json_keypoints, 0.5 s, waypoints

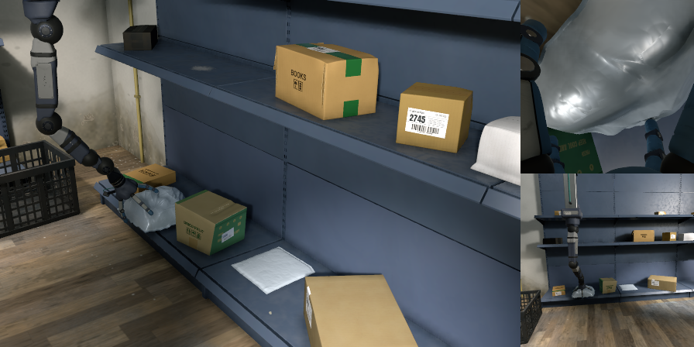R 276 -34 196, 54 1 -84, 84 3 54, 150, tips 0 -86 147, 114 0 129, 0 90 144, -114 0 129. Base. Camera -559 -2058 1217, 54 75 -38, 81 -58 1
{"arm": {"points": [211.0, -35.6, 297.1, 204.0, -36.3, 150.1, 347.2, -31.9, 241.8], "thumb": [0.0, -85.8, 146.7], "index": [114.2, -0.1, 129.3], "middle": [-0.1, 90.3, 144.4], "ring": [-114.4, 0.2, 128.7]}, "base": [0.0, 0.0, 0.000]}

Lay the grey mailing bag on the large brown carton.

{"arm": {"points": [210.5, -36.2, 282.1, 202.3, -35.7, 135.2, 346.3, -32.6, 225.7], "thumb": [0.0, -85.9, 146.7], "index": [114.1, -0.1, 129.3], "middle": [0.0, 80.0, 148.8], "ring": [-114.3, -0.5, 128.8]}, "base": [-0.5, -0.2, 0.000]}
